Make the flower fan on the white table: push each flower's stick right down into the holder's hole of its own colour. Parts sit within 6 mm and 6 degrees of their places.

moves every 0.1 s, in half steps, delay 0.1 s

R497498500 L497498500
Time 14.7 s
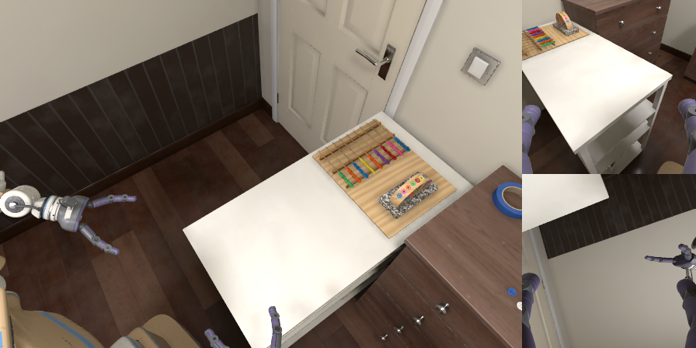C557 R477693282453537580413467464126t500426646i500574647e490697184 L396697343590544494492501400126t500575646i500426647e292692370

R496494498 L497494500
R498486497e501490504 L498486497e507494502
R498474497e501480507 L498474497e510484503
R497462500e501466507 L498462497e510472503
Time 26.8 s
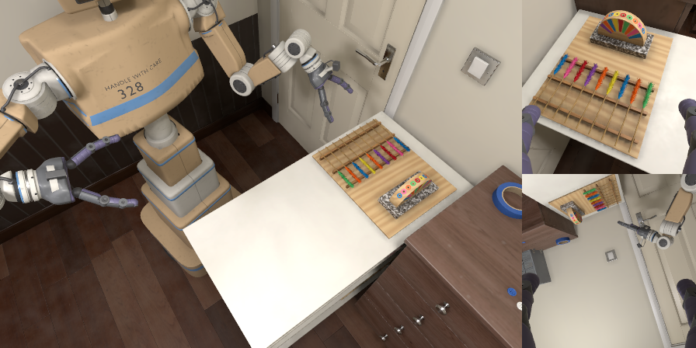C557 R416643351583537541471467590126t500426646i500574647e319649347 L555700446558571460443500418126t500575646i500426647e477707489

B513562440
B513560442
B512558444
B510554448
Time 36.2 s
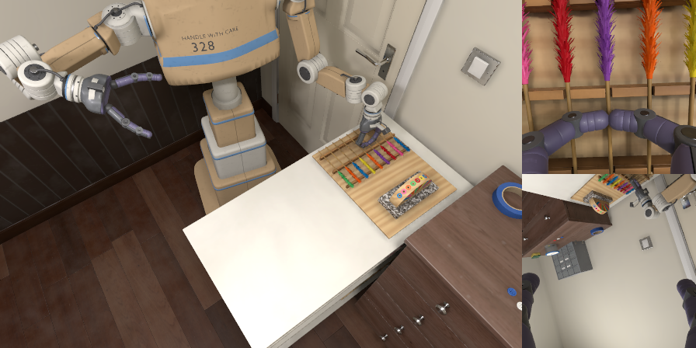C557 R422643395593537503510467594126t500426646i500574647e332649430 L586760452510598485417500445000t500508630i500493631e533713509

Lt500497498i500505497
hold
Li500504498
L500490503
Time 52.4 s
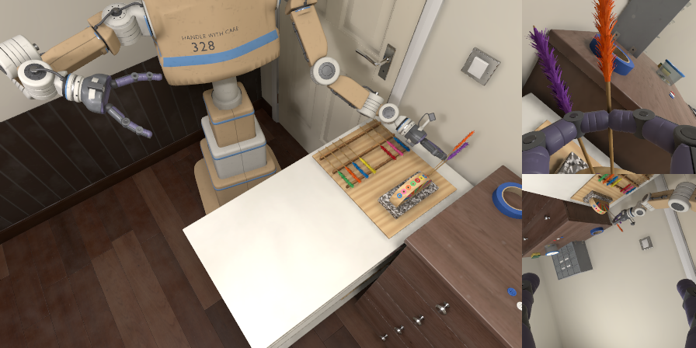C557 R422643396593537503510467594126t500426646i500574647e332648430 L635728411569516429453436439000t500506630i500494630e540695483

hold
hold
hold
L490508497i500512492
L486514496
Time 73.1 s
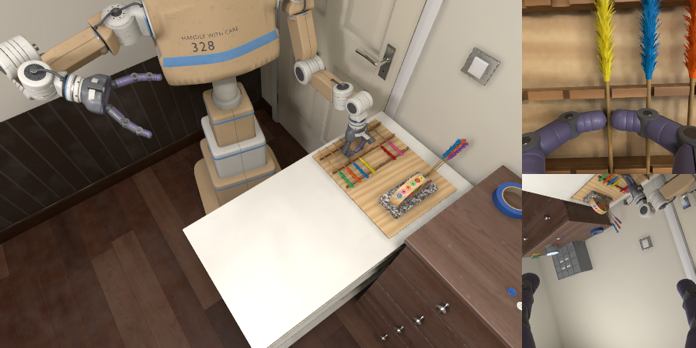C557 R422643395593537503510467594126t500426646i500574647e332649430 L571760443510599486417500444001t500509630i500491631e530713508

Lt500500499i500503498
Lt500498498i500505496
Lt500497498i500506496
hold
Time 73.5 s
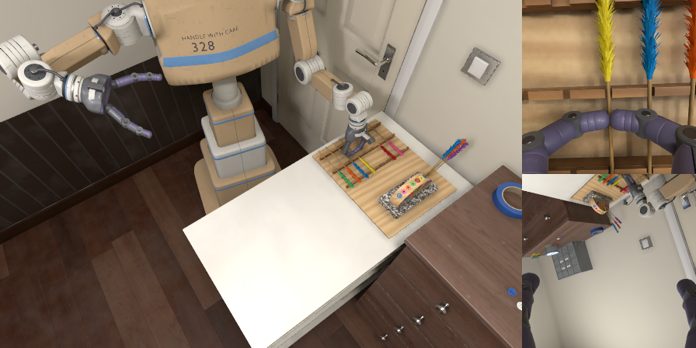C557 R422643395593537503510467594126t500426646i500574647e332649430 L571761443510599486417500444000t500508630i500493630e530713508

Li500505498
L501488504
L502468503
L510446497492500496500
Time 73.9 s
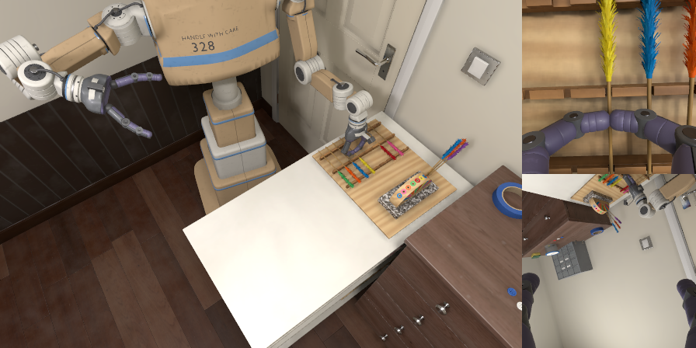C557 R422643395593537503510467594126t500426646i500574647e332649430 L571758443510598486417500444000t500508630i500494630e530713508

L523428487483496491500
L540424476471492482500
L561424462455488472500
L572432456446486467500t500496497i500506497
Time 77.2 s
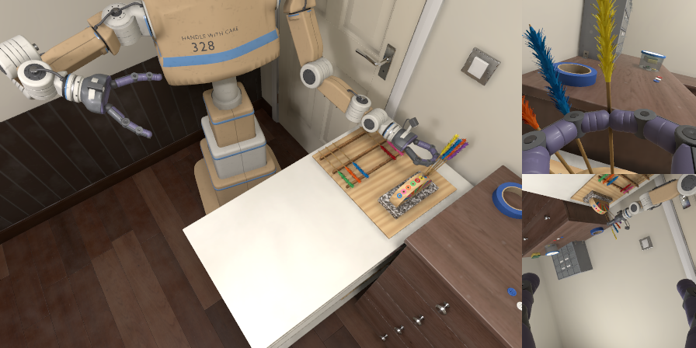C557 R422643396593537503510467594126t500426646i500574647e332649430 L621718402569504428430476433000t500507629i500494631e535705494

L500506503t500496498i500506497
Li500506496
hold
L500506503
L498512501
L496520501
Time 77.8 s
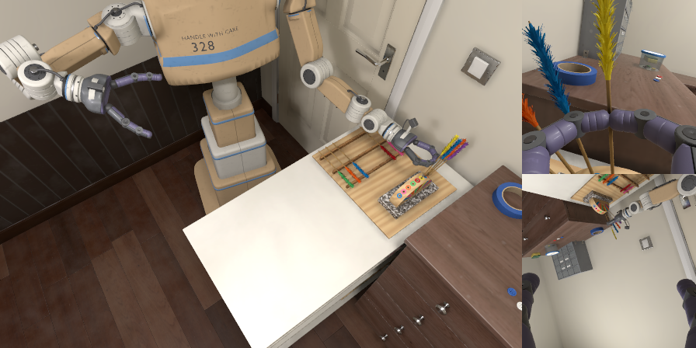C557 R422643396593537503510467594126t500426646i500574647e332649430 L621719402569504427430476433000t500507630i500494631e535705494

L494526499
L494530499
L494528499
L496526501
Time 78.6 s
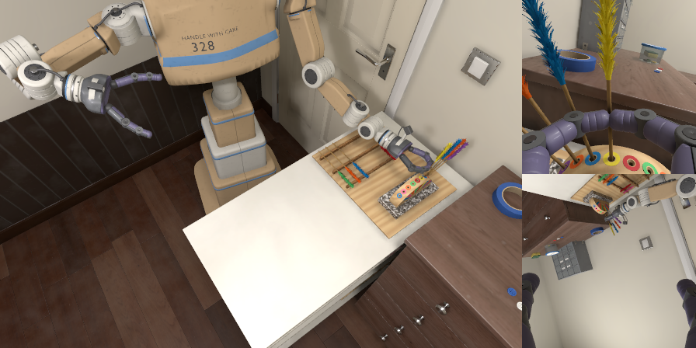C557 R422643396593537503510467594126t500426646i500574647e332649430 L619726401569504427430476433000t500507630i500494631e536704492

L500506503
hold
Lt500497498i500505497
Lt500499499i500502499
Lt500501500i500499500
Lt500503500i500497500
Lt500505500i500494500
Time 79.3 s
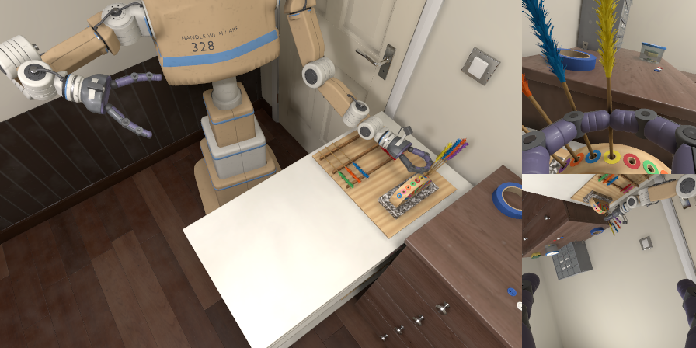C557 R422643395593537503510467594126t500426646i500574647e332649430 L619727401569504427430476433000t500508630i500494631e536704492

Lt500509501i500491500
Lt500505500i500493500
Li500496500
hold
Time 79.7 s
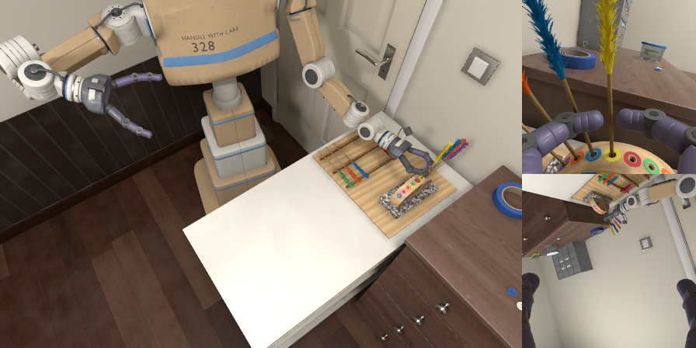C557 R422643396593537503510467594126t500426646i500574647e332649430 L619727401569504427430476433014t500516630i500486631e536704493

hold
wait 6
L487496516
L471496531503500500500
L455500546509502505500
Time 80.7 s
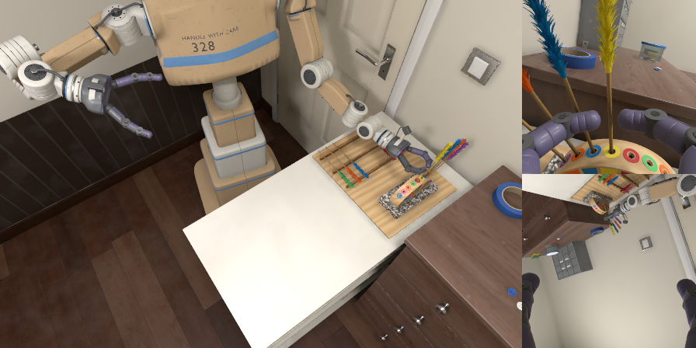C557 R422643395593537504510467594126t500426646i500574647e332649430 L617727403569505427430476432014t500515630i500485631e532707495

L441506554519506511500
L431516555533508520500
L426524551544512526500
L426526548550514532500e467512526
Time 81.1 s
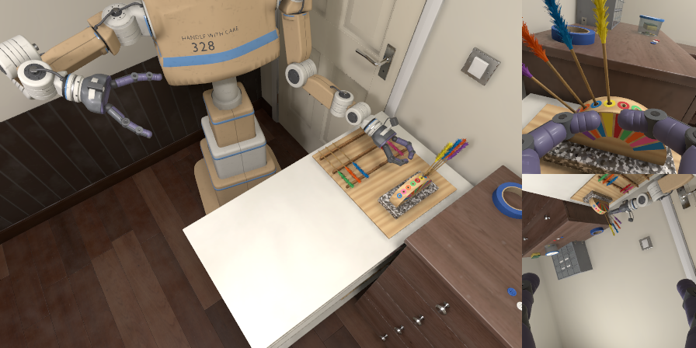C557 R422643396593537504510467594126t500426646i500574647e332649430 L603731414563529427429482432014t500515630i500485631e519714506

L428528547554514533500e484506515
L429528546554514533500e502502503
L425530544554516533500e524500501
L427530543554516533500
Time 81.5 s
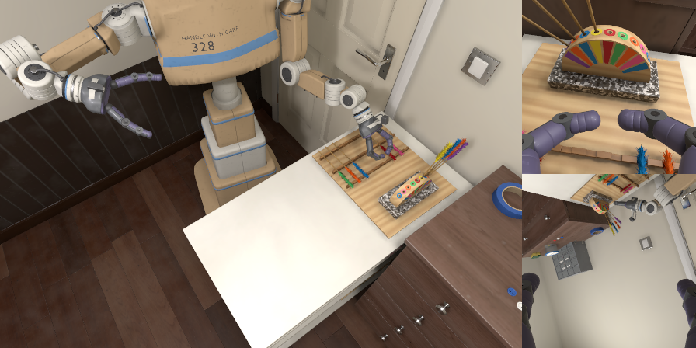C557 R422643395593537504510467594126t500426646i500574647e332649430 L587739424545567440425492434014t500515630i500485631e518715509

L428530541554516533500
L429530543554514533500
L432532543554514533500
L443530540548512528500
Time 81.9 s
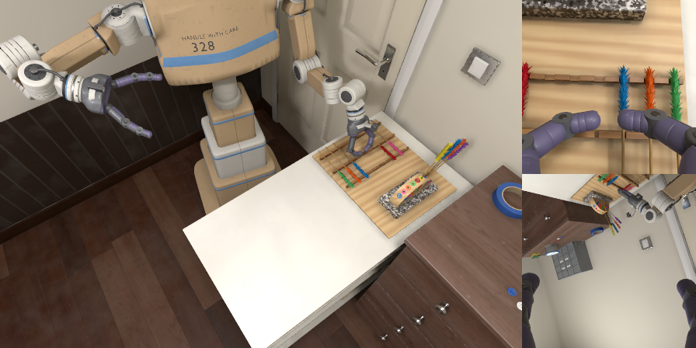C557 R422643396593537503510467594126t500426646i500574647e332649430 L571746433522592467420498441014t500515630i500485631e531713509

L454528532539510523500
L472528520525506516500
L487528510513502507500
L497518505505500503500
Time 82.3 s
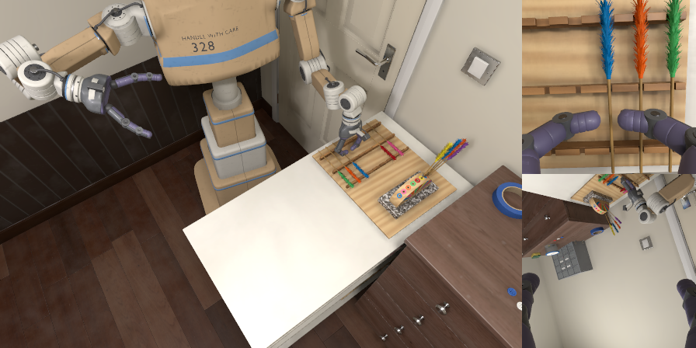C557 R422643395593537503510467594126t500426646i500574647e332649430 L564753438511598485417500444014t500515630i500485631e533712506

L501506504
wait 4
L501498502
hold
L501498502
hold
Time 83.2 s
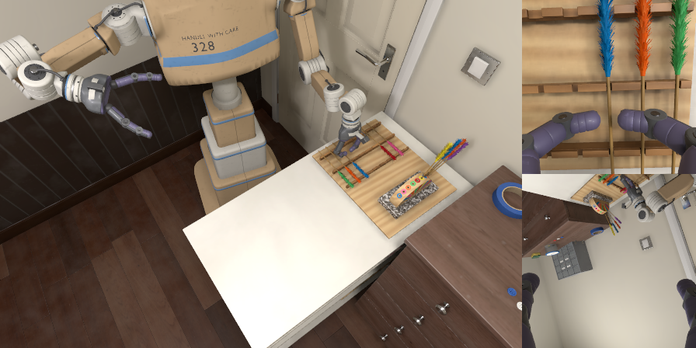C557 R422643395593537503510467594126t500426646i500574647e332649430 L564754438510598486417500444014t500515630i500485631e533712506

hold
L501514502
L501528502
L502530503
L502522503
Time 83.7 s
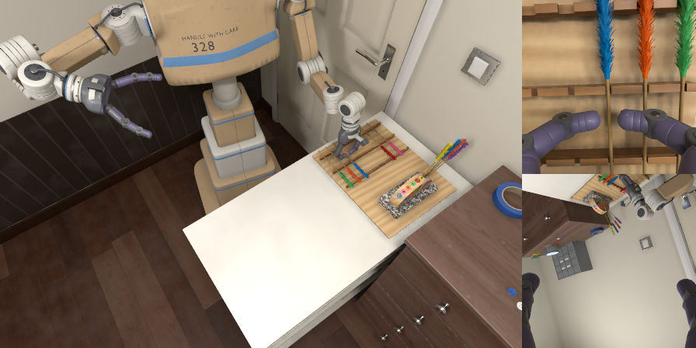C557 R422643395593537503510467594126t500426646i500574647e332649430 L564758438510599486417500444014t500515630i500485631e531712506

L500516503
L500510503
hold
Lt500500501
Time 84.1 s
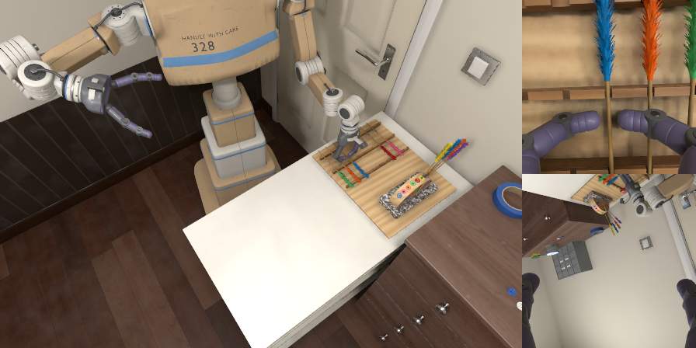C557 R422643396593537503510467594126t500426646i500574647e332649430 L564761438510598486417500444014t500515630i500485631e530713506

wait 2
Lt500495500i500505500
hold
Lt500495500i500505500
Lt500496500i500505500
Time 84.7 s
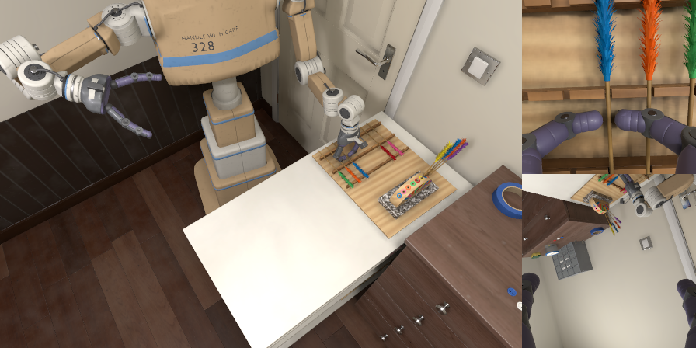C557 R422643395593537503510467594126t500426646i500574647e332649430 L564760438510598485417500444008t500512630i500488631e530713506

Lt500497500i500505500
Lt500497500i500505500
Lt500501500i500501499
Lt500498498i500505496
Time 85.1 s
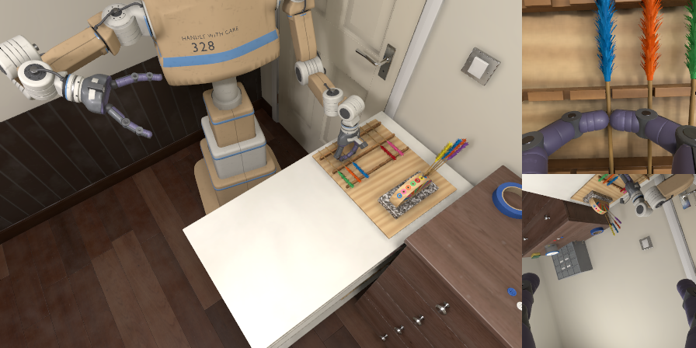C557 R422643395593537503510467594126t500426646i500574647e332649430 L564761438510598486417500444000t500508630i500492631e530713506

hold
Lt500497498i500505497
Li500504499
hold
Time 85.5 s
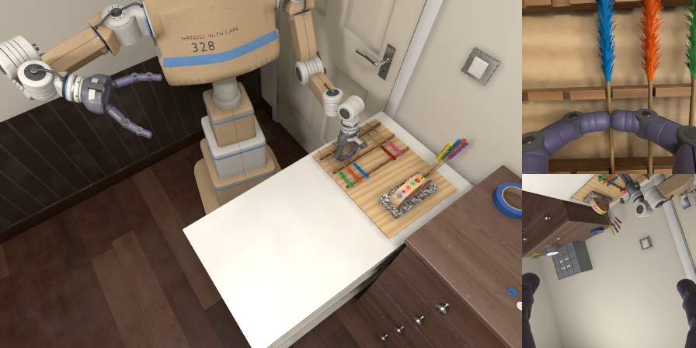C557 R422643395593537503510467594126t500426646i500574647e332649430 L564761438510598486417500444000t500508629i500494629e530713506

hold
hold
hold
L501480502
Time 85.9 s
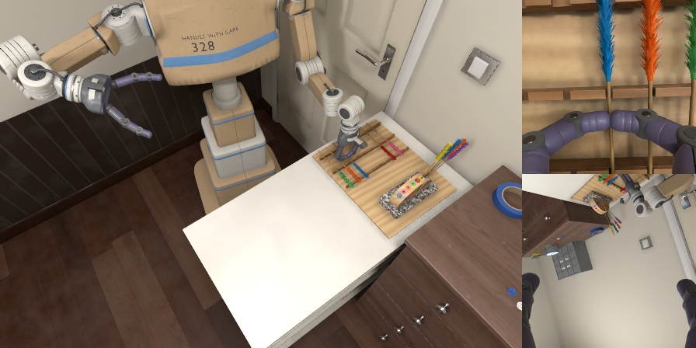C557 R422643395593537503510467594126t500426646i500574647e332649430 L564761438510598486417500444000t500508629i500494630e530713506

L502460499499502498500
L504442486495508491500
L506436469491516482500t500496498i500505497
L510446449484526470500
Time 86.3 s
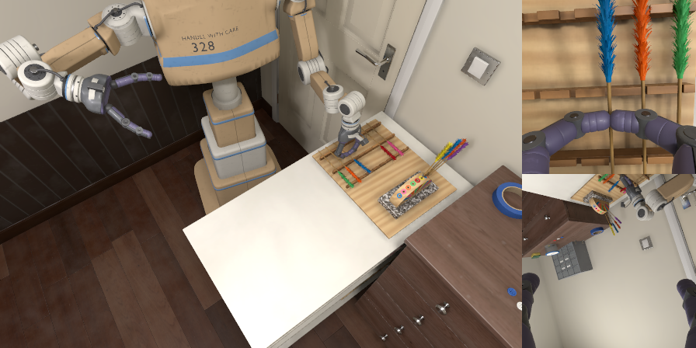C557 R422643395593537503510467594126t500426646i500574647e332649430 L565752435514598483415503448000t500508629i500494630e534711506

L512460432478534459500t500495498i500506497
L512468424474538454500i500507496
L513470423473540453500t500494497i500509495
L515472422473538453500i500510494
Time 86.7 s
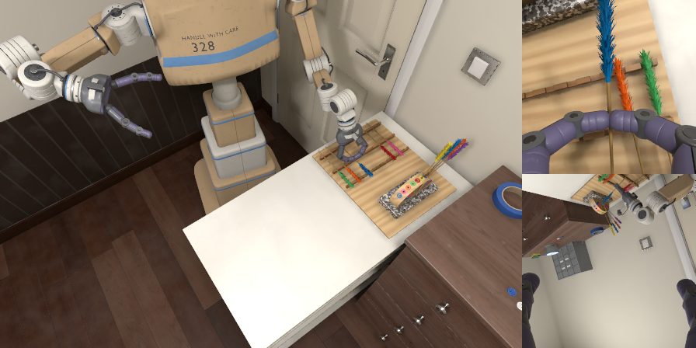C557 R422643395593537503510467594126t500426646i500574647e332649430 L567744421534587464408522467000t500507630i500494631e538710506

L516472421473540453500
L516472424474538454500t500493496i500512493e530486502
L516472424473540453500
L518472422473540453500t500492494i500513491
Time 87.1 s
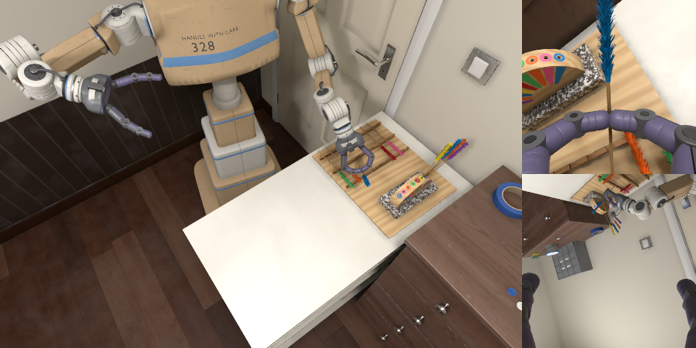C557 R422643395593537503510467594126t500426646i500574647e332648430 L571738403546565439413547485000t500507630i500494631e544708506

L518472422473540453500t500491494i500514491
L520474425474538454500t500490494i500515490
L523476426475536459500
L530484435482526471500t500490493i500516489
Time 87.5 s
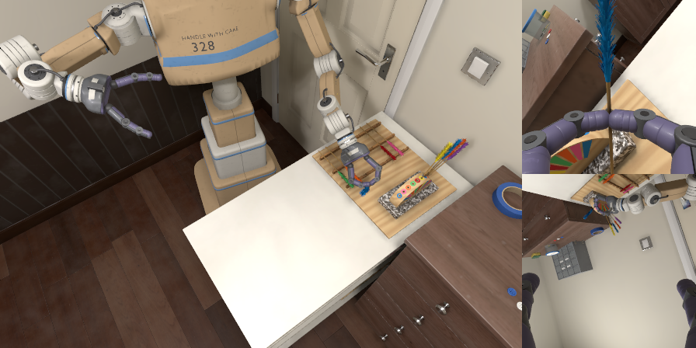C557 R422643395593537503510467594126t500426646i500574647e332648430 L574732386543537418430572496000t500507630i500494631e548704501

L537494447489516483500
L536502469
L531506488
L520504499
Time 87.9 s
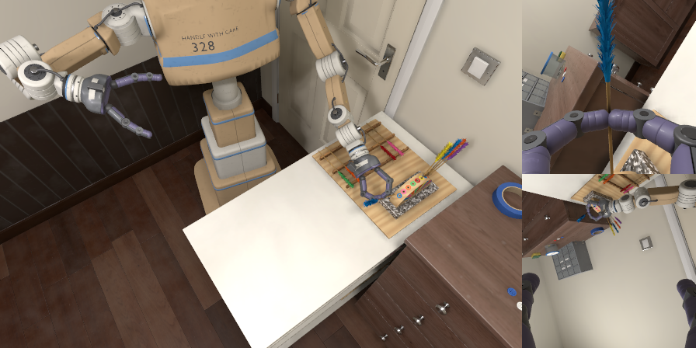C557 R422643395593537503510467594126t500426646i500574647e332648431 L581732376538527411438579497000t500507630i500494631e548699493

L508500504500500500500
hold
hold
L505504506
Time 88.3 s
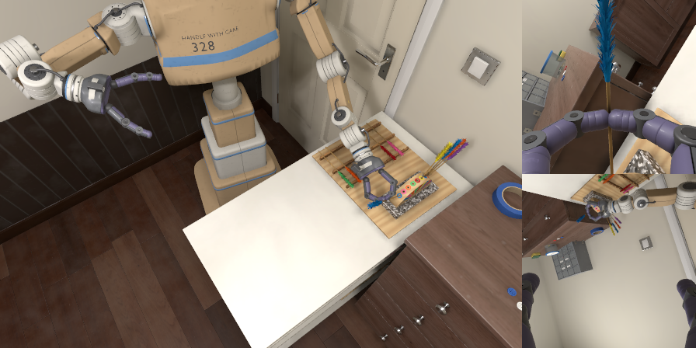C557 R422643395593537503510467594126t500426646i500574647e332648431 L582732376538527411438579497000t500507630i500494631e548699493

L509508508
L509506508
L509502508
L506500508
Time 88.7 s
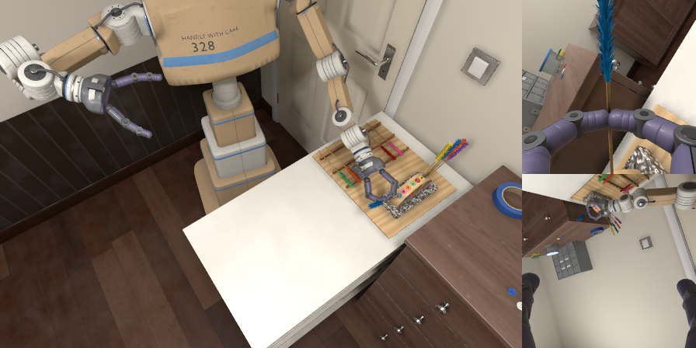C557 R422643395593537503510467594126t500426646i500574647e332648431 L584734377538527411438579497000t500507630i500494631e548698493

L505500506
L504500505
L505500506
L503500508
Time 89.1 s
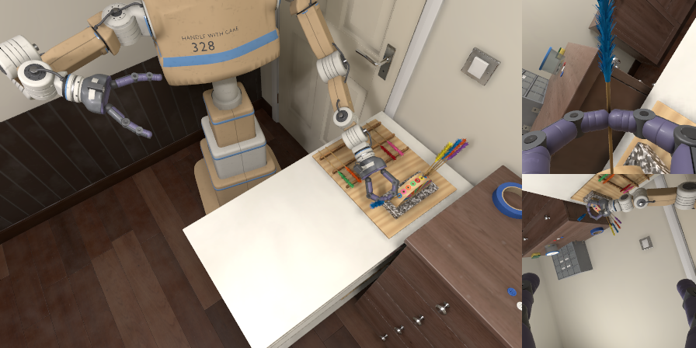C557 R422643395593537503510467594126t500426646i500574647e332648431 L585735377538527411438579497000t500507630i500494631e548698493

L505500506
L506502508
L509504508
hold
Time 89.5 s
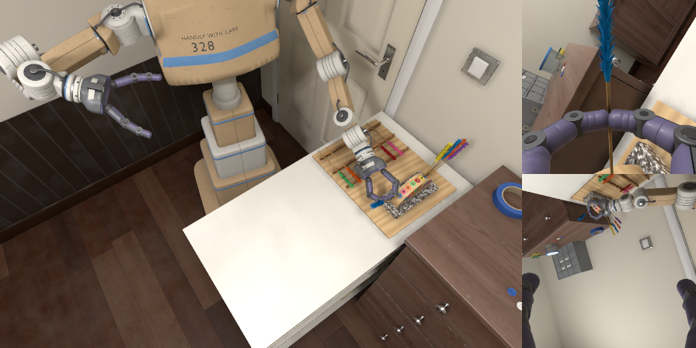C557 R422643395593537503510467594126t500426646i500574647e332648430 L585735378538526411438579497000t500507630i500494631e548698493

hold
hold
hold
L509504511t500487490i500521484
L514510514t500486489i500522482
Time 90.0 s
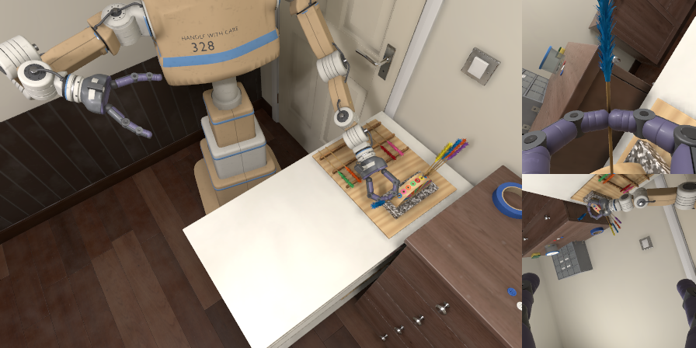C557 R422643395593537503510467594126t500426646i500574647e332648430 L586736378538526411438579497000t500507630i500494631e548698493

L521514517t500485489i500523482
L522514518
L522514518
L518512516
